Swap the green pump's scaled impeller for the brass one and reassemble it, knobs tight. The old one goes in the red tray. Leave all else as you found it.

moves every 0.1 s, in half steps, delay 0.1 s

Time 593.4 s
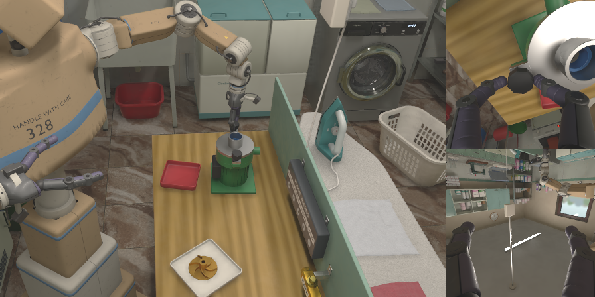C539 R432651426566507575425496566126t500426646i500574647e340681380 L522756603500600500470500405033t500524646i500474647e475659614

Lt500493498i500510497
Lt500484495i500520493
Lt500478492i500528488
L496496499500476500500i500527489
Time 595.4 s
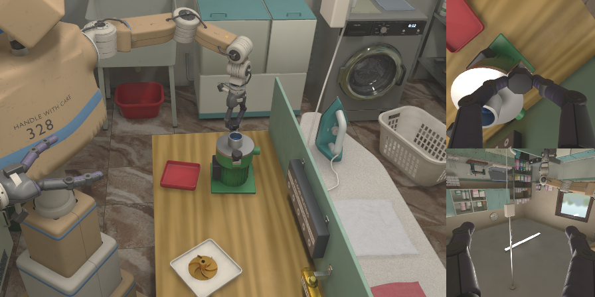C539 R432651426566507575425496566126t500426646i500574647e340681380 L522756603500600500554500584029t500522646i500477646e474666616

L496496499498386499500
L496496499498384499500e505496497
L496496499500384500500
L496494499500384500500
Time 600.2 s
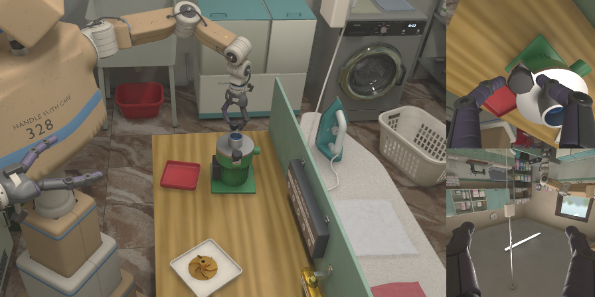C539 R432652426566507575425496566126t500426646i500574647e340681380 L522756603500600500569500428042t500530646i500471646e475660615

L498496499500614500500
L496498501500616500500
L496496499501610498500t500495500i500505500
L498496501501576498500
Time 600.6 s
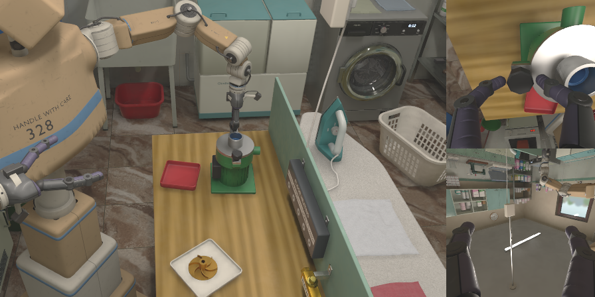C539 R432651426566507575425496566126t500426646i500574647e340681380 L522755603499600500493500400042t500530646i500471646e475659614

L498496501500540500500t500495500
L498498499500516500500t500495500i500505500
L498498499500506500500t500495500i500501500
Lt500494498i500510497
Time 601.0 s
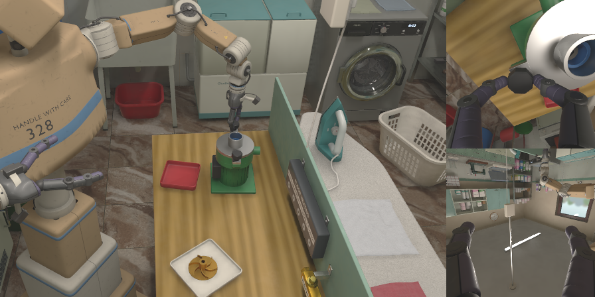C539 R432651426566507575425496566126t500426646i500574647e340681380 L522755603500600500466500406032t500524646i500475647e475658614

Lt500487495i500521493
Lt500481492i500529488
hold
L496496501500474500500t500480492i500529488
L496496501500430500500
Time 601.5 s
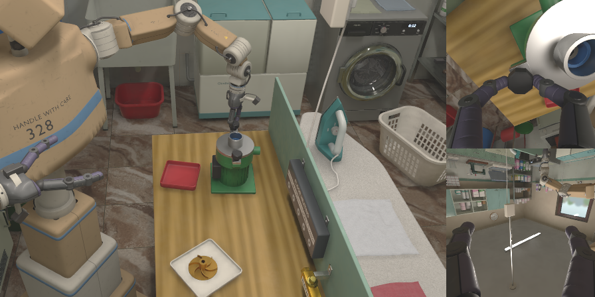C539 R432651426566507575425496566126t500426646i500574647e340681380 L522756603500600500467500406029t500523646i500477646e475658614

L496496501500396500500
L496496501500388500500
L496496501500384500500
L496496501500386500500
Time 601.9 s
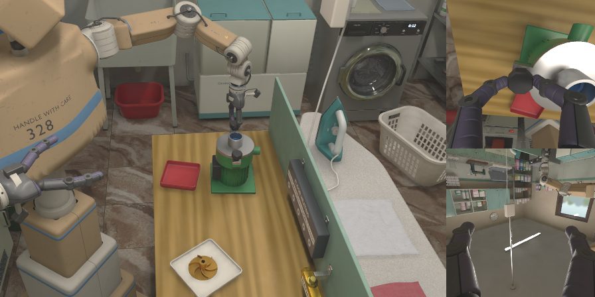C539 R432651426566507575425496566126t500426646i500574647e340681380 L522755603500600500538500407029t500523646i500477646e475660614

L496496499500384500500
L496496499500384500500
L498496499500386500500
L498496501500388500500
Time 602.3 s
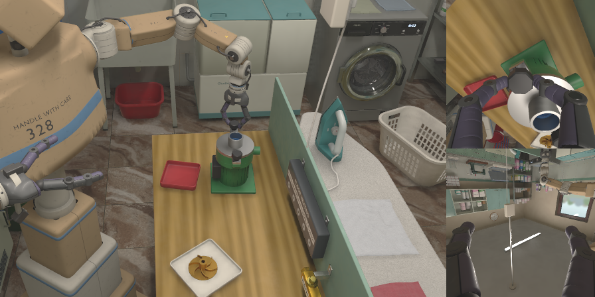C539 R432651426566507575425496566126t500426646i500574647e340681380 L522755603500600500594500466029t500523646i500477646e474663615

L496496499500386500500
L496496499500384500500
L496496499500384500500
L496496501500386500500
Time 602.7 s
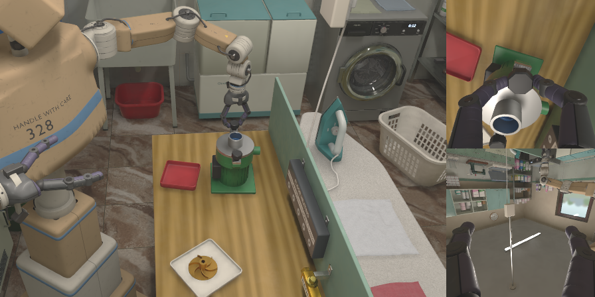C539 R432651426566507575425496566126t500426646i500574647e340681380 L522755603500600500588500547029t500523646i500477646e474665616

L498496499500386500500
L498496499500386500500
L496498499500384500500e504502495
L496498499500386500500
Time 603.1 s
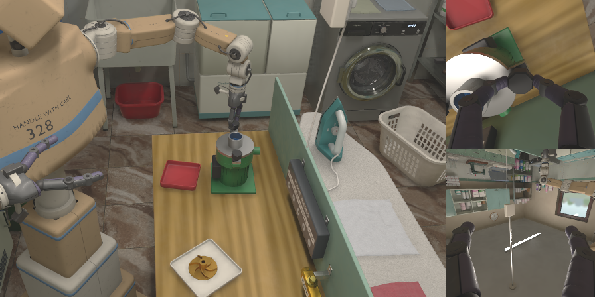C539 R432651426566507575425496566126t500426646i500574647e340681380 L522755603500600500526500597029t500523646i500477646e474667616

L498496499500384500500e504498493
L496496501500384500500
L498494499500384500500e502498494
L496496501500386500500
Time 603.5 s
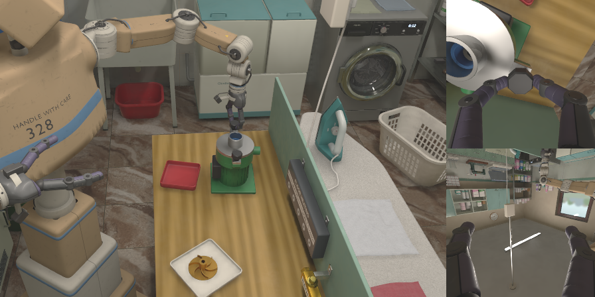C539 R432651426566507575425496566126t500426646i500574647e340681380 L522755603500600500445500584029t500523646i500477646e474667616

L498494499500386500500e502498494
L496494501500384500500
L496494499500382500500e504494495
L496494501500384500500
